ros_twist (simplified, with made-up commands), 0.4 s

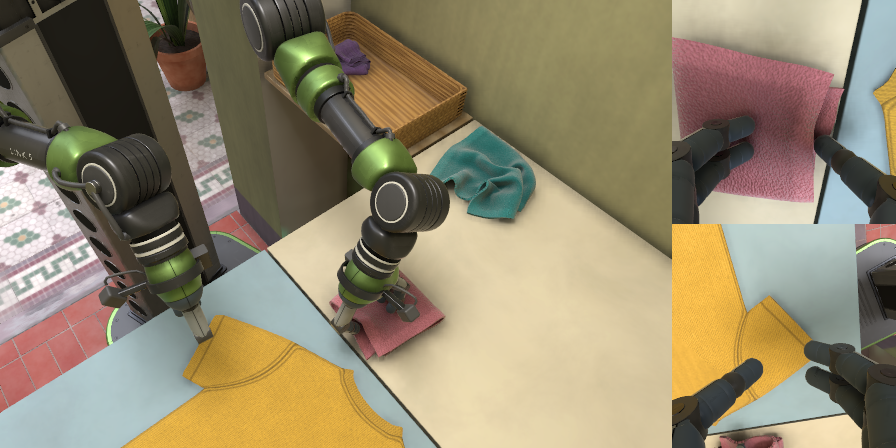R 331 -228 113, 0 0 -100, -91 42 0, 33, tips 0 -26 145, 12 24 147, -12 24 146. L 512 -55 37, 3 10 -99, -32 -94 -10, 47, tips 0 33 146, 12 -31 147, -12 -31 147. Base. Camera 683 -412 776, -33 51 -79, 84 54 0

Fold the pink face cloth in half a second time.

right_twist: {linear: {x: 0.000, y: 0.000, z: 0.000}, angular: {x: 0.00, y: 0.00, z: 0.00}}
right_gripper: {position: 0.033}
right_thumb: {thumb_x: 0.000, thumb_y: 0.000, thumb_z: 0.000}
right_index: {index_x: 0.000, index_y: 0.000, index_z: 0.000}
right_middle: {middle_x: 0.000, middle_y: 0.000, middle_z: 0.000}
left_twist: {linear: {x: -0.005, y: -0.014, z: 0.001}, angular: {x: -0.06, y: 0.01, z: 0.00}}
left_gripper: {position: 0.049}
left_thumb: {thumb_x: 0.000, thumb_y: 0.000, thumb_z: 0.000}
left_index: {index_x: 0.000, index_y: 0.000, index_z: 0.000}
left_middle: {middle_x: 0.000, middle_y: 0.000, middle_z: 0.000}
cmd_vel: {linear: {x: 0.000, y: 0.000}, angular: {z: 0.000}}
